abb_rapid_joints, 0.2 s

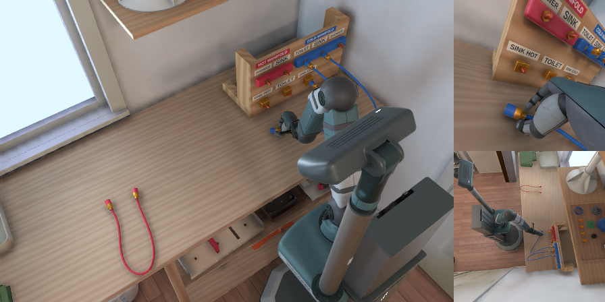R joints 21 27 135 -35 23, 542 -158 20, 38 11 -92, 75 -62 23, 14, tips 15 27 124, 15 67 125, 6 43 74. Torso joints 537. Base. Camera -252 579 1273, 53 -31 -79, -57 -82 -5
MoveAbsJ [21.2,27.0,134.8,-35.3,23.0], vmax, fine, tool0;
g_MoveTo 13.7;
Set_thumb [15.0,26.6,124.1];
Set_index [15.3,67.1,125.3];
Set_middle [6.4,43.5,74.1];
Set_torso [536.6];
Set_base [0.0,0.0,0.0];

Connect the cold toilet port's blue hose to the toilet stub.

MoveAbsJ [21.1,27.7,134.6,-36.0,23.1], vmax, fine, tool0;
g_MoveTo 13.3;
Set_thumb [15.2,26.0,123.9];
Set_index [15.3,66.6,125.2];
Set_middle [6.3,43.7,74.8];
